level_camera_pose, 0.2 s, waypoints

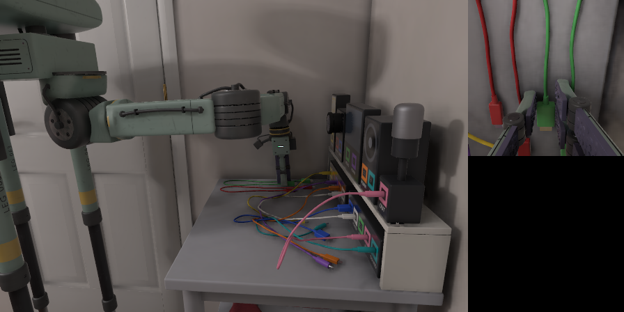R 148 330 916, 8 100 -1, 14 0 99, 19. Base. Camera 350, -1 26 97, 100 4 0
R537583479508600499514500599019 B500500500

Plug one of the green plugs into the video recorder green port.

R537575477508600499514500599000
